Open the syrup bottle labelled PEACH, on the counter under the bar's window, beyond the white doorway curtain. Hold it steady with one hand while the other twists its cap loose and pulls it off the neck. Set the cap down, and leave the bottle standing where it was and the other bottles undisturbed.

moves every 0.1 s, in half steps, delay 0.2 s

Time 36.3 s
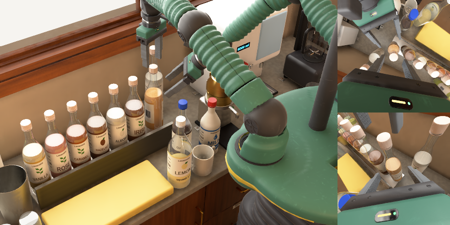C540 R502764598430572502503500600092e605661589 L488737598500600500439500421060e521660527

hold
hold
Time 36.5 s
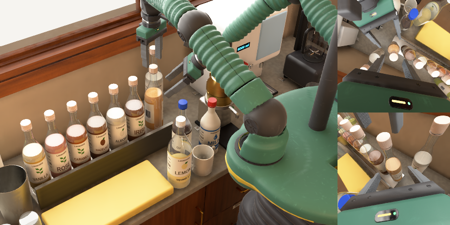C540 R502764598430572502503500600092e605661589 L488737598500600500439500421060e521659527

hold
R503494497 L504494493
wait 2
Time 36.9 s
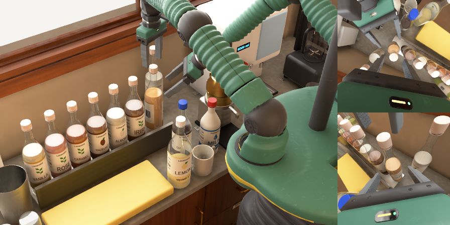C540 R502764598430572502503500600092e605661589 L488737598500600500439500421060e521659527

R503496497 L504496496
hold
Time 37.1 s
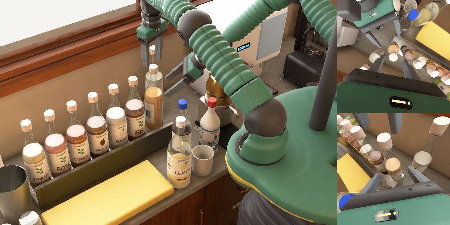C540 R502764598430572502503500600092e606660589 L488736598500600500439500421060e521658526

hold
R499502499 L503498497
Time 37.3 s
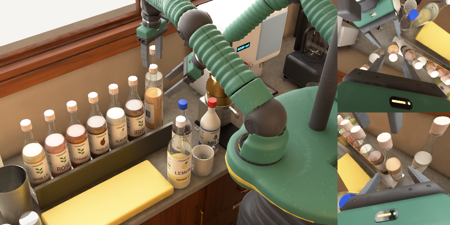C540 R502764597430572502503500600092e606660589 L488736598500600500439500421060e521658526

R493510499 L504500499
R477528500 L504504499
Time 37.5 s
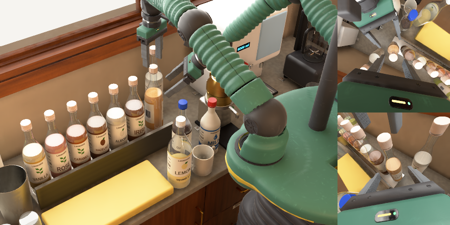C540 R502764597430572502503500600092e606660589 L488736598500600500439500421060e521658526

R459546501499500499500 L504512499
R446560503 L504522499
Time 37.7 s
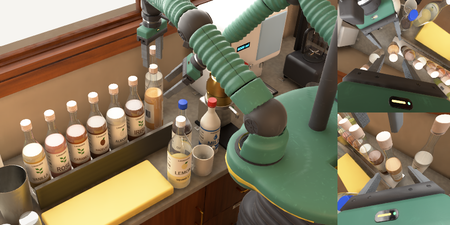C540 R499767597430572502503500600092e603664589 L489737598500600500439500421060e521659527

R442564501 L504528499
R450552501 L503528497
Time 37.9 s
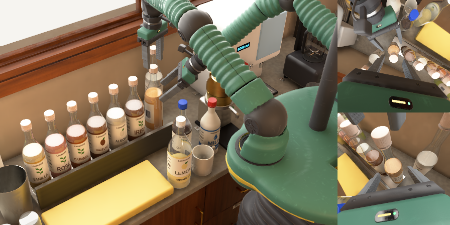C540 R494774598431572502503501600092e598671588 L489739598500600500439500421060e521659527

R466534500501502501460 L503524497
R484516498 L504514496
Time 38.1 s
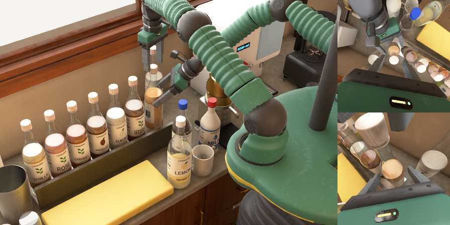C540 R489779598431572501503501600092e596676588 L489742598500600500439500421060e521660527

L504506496
R501496499
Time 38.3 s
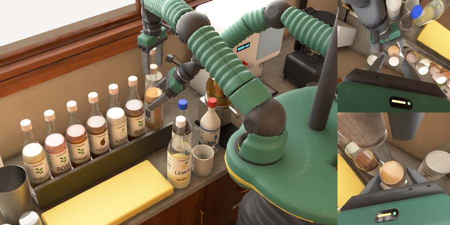C540 R485782598431572502504501600076e593681586 L489745598500600500439500421060e520661527

hold
hold
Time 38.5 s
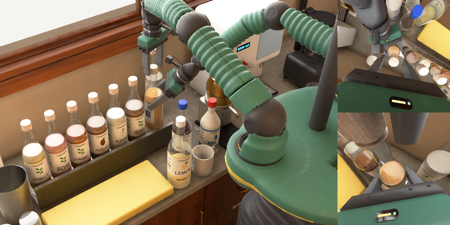C540 R485782598431572502504501600071e592682586 L489745598500600500439500421060e520661527

L503498497501500499460
L503498497501500499460
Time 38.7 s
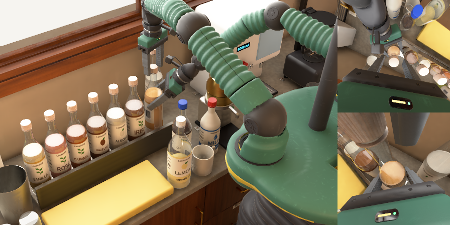C540 R485782598431572502504501600071e592682586 L489745598500600500439500421060e520661527

L503496497500500500460
L504496499500500500464
